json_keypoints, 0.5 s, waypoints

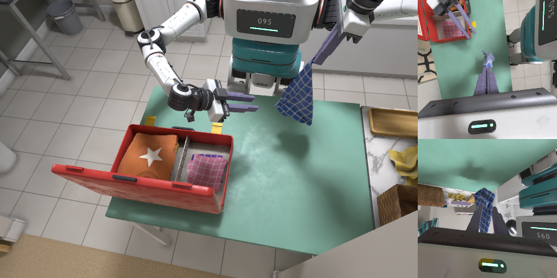R 439 23 228, -48 73 -49, -87 -48 13, 28. L 359 191 381, 3 -27 -96, -99 -11 0, 2. Base. Camera 979 109 932, -46 -23 -86, -29 95 -9
{"right": {"points": [496.1, -64.0, 287.1, 459.7, 34.7, 224.6, 418.0, 11.6, 230.9]}, "left": {"points": [355.3, 222.8, 496.8, 348.0, 189.6, 381.2, 369.6, 192.0, 381.2]}, "base": [0.0, 0.0, 0.000]}

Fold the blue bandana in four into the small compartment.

{"right": {"points": [495.6, -14.7, 279.2, 445.9, 76.2, 214.0, 407.6, 48.6, 222.5]}, "left": {"points": [355.3, 222.9, 496.9, 348.5, 189.7, 381.3, 368.9, 191.9, 381.3]}, "base": [0.2, -0.1, 0.000]}
